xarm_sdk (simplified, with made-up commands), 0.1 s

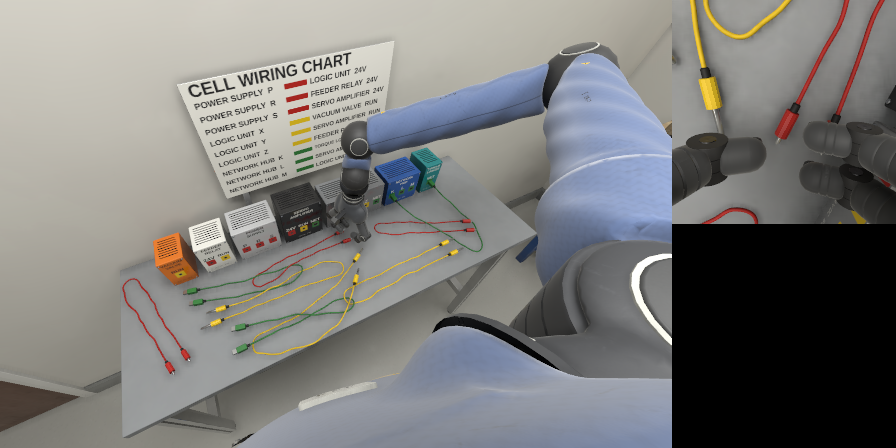R 617 -322 64, 6 1 -100, 94 34 6, 23, tips 0 -23 159, 15 22 160, -15 22 160. Base. Head -26 52. Camera 124 -41 829, 56 -27 -79, -44 -90 0
arm.set_servo_cartesian([616.6, -322.2, 63.6, 176.5, 0.4, 109.9])
arm.set_gripper_position(126)
arm.move_thumb(0.0, -23.5, 159.0)
arm.move_index(15.2, 21.6, 160.1)
arm.move_middle(-15.2, 21.7, 160.0)
base.move(0.0, 0.0, 0.0)
head.move(-25.8, 51.5)

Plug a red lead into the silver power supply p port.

arm.set_servo_cartesian([621.1, -315.8, 43.2, 171.3, 0.2, 97.8])
arm.set_gripper_position(127)
arm.move_thumb(0.0, -23.5, 158.9)
arm.move_index(15.2, 21.7, 160.1)
arm.move_middle(-15.2, 21.8, 159.9)
base.move(-0.1, 0.0, 0.0)
head.move(-25.9, 51.5)
